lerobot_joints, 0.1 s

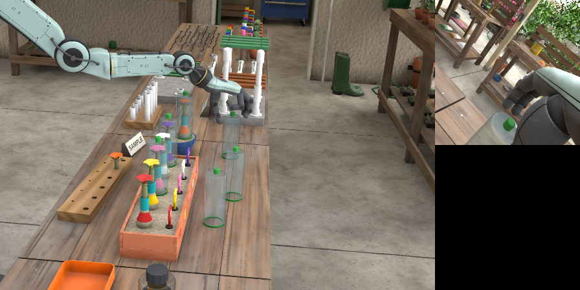R joints -31 40 50 -3 -39 4, 771 429 150, 23 13 -97, 85 46 26, 69, tips 19 12 149, 30 100 150, 8 100 150, -13 48 80. Torso joints 743. Base. Camera 1182 -1465 817, -22 90 -37, 97 25 5
{"j1.pos": -30.9, "j2.pos": 40.5, "j3.pos": 50.2, "j4.pos": -2.7, "j5.pos": -38.6, "j6.pos": 3.5, "grip.pos": 60, "thumb_x.pos": 19.1, "thumb_y.pos": 12.3, "thumb_z.pos": 148.6, "index_x.pos": 30.3, "index_y.pos": 100.4, "index_z.pos": 149.8, "middle_x.pos": 8.3, "middle_y.pos": 100.1, "middle_z.pos": 149.9, "ring_x.pos": -13.3, "ring_y.pos": 48.5, "ring_z.pos": 79.6, "t1.pos": 743.1, "forward.pos": 0.0, "left.pos": 0.0, "turn_left.pos": 0.0}

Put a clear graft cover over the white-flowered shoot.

{"j1.pos": -30.9, "j2.pos": 40.7, "j3.pos": 47.3, "j4.pos": -3.1, "j5.pos": -35.7, "j6.pos": 3.9, "grip.pos": 53, "thumb_x.pos": 19.1, "thumb_y.pos": 16.9, "thumb_z.pos": 148.6, "index_x.pos": 30.3, "index_y.pos": 95.9, "index_z.pos": 149.8, "middle_x.pos": 8.3, "middle_y.pos": 95.6, "middle_z.pos": 149.9, "ring_x.pos": -13.3, "ring_y.pos": 49.1, "ring_z.pos": 78.9, "t1.pos": 743.1, "forward.pos": 0.0, "left.pos": 0.0, "turn_left.pos": 0.0}
